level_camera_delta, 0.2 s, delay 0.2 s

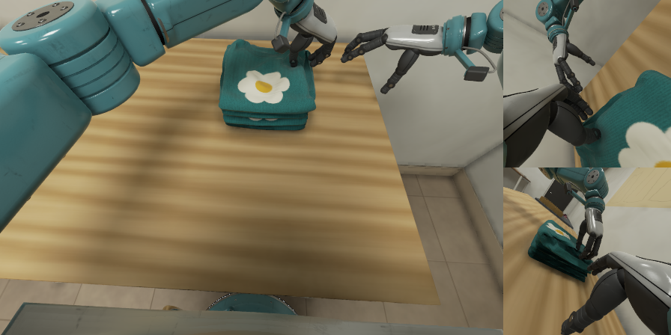R 259 341 449, -37 92 14, -81 -39 44, 96, tips 15 -12 123, 21 106 124, 4 106 125. L 118 325 469, -10 95 30, -97 -3 -23, 29, tips 15 -25 125, 21 -69 126, 4 -69 126. Base. Camera 1221, 0 86 51, 100 0 0

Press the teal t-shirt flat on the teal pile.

R500500500t500500500i500500500m500500500 L500505500500500500501t500500500i500500500m500500500 B500500500
